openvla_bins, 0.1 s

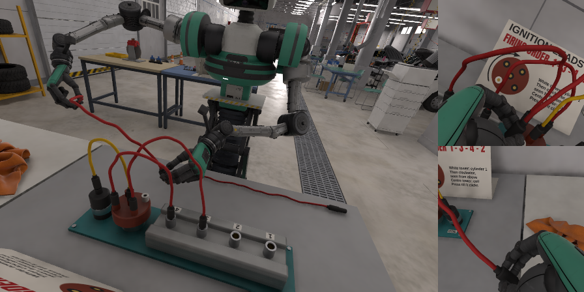R -520 -158 763, 48 79 39, -44 60 -67, 13, tips 17 34 123, 23 62 125, 6 61 125, -11 43 55, -22 42 51. L -145 76 574, -90 43 -2, -25 -49 83, 12, tips 18 -34 124, 23 -62 125, 9 -60 123, -10 -43 56, -22 -42 51. Base. Camera 523, 11 -87 -48

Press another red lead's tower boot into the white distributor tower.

128 128 128 128 128 128 0 128 128 128 128 128 128 128 128 128 128 128 128 128 128 128 123 130 125 127 125 129 0 128 128 128 128 128 128 128 128 128 128 128 128 128 128 128 128 128 128
